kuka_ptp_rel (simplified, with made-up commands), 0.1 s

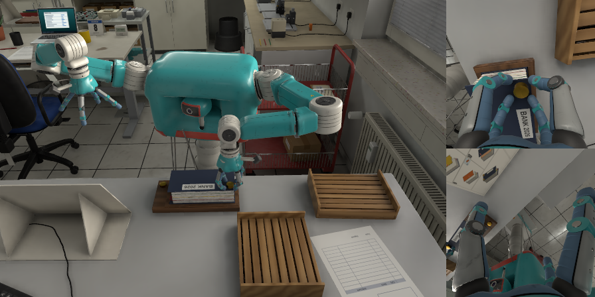R joints 101 84 -57 116 -58 108 51, 357 -302 1063, -1 2 -100, -98 -19 1, 126, tips 0 -72 124, 96 0 109, 0 72 124, -96 0 109. L joints 88 57 -77 120 -87 84 129, 396 171 845, 0 0 -100, 66 75 1, 38, tips 0 26 123, 26 0 123, 0 -26 124, -26 0 123. Torso joints 324. Base. Camera 1230 325 1583, -80 -17 -57, -19 98 -2

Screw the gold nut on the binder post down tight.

L: PTP_REL {A1 -0.10, A2 0.01, A3 0.05, A4 0.07, A5 -0.06, A6 0.02, A7 -1.94}
L: GRIP(27.4)
L: SET_thumb({thumb_x 0.0, thumb_y -0.9, thumb_z 0.0})
L: SET_middle({middle_x 0.0, middle_y 0.9, middle_z 0.0})
